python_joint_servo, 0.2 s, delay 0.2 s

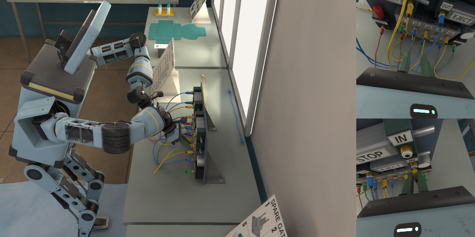R joints 126 31 -115 104 55 -62 87, 611 -145 199, 64 -1 -77, -1 -100 0, 12. L joints 128 16 -115 116 53 -75 111, 506 37 190, 65 0 -76, 0 -100 -1, 26. Torso joints 443. Base. Camera 536 -1289 1218, 2 80 -61, 100 -1 1
right.servo_j([2.199, 0.547, -2.004, 1.810, 0.962, -1.081, 1.521])
right.gripper.move(0.012)
left.servo_j([2.233, 0.279, -2.010, 2.028, 0.930, -1.309, 1.930])
left.gripper.move(0.026)
torso.move(0.443)
base.move(0.000, 0.000, 0.000)

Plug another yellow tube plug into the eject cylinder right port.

right.servo_j([2.200, 0.536, -2.018, 1.782, 0.948, -1.058, 1.524])
right.gripper.move(0.000)
left.servo_j([2.229, 0.279, -2.013, 2.022, 0.929, -1.305, 1.928])
